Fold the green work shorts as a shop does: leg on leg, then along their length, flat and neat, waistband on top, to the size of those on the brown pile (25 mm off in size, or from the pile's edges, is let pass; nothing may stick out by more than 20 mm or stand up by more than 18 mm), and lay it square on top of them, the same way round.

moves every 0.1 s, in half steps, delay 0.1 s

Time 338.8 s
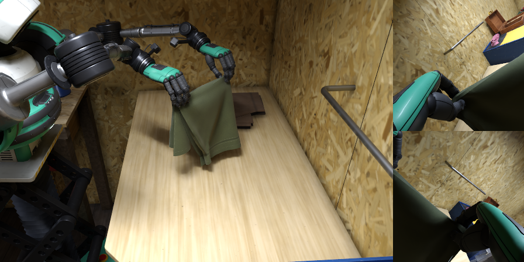C534 R484621466538590477578455456002t521543622i523561626m504559625r487554622l473555609e438564407 L518621506530589466432545558000t517456622i516440626m505443625r488447622l473446609e410598565

L499496507498494496500
hold
R499498498
hold
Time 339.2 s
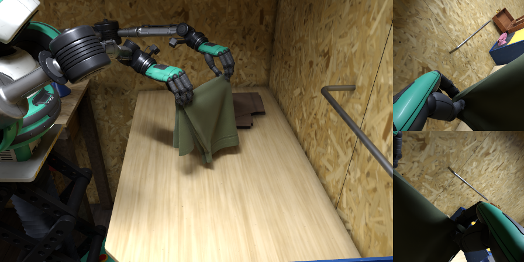C534 R486620466541588477580453462002t521543622i523561626m504559625r487554622l473555609e437562406 L518621508533588466430547554000t517456622i516440626m505443625r488447622l473446609e407598567

hold
hold
hold
L500498500
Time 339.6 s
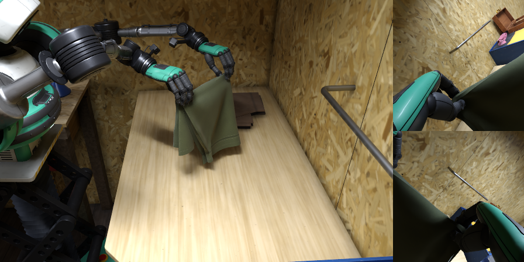C534 R486620466541588478580453461002t521543622i523561626m504559625r487554622l473555609e437562406 L518621508533588466430547554000t517456622i516440626m505443625r488447622l473446609e408598567

hold
hold
hold
hold
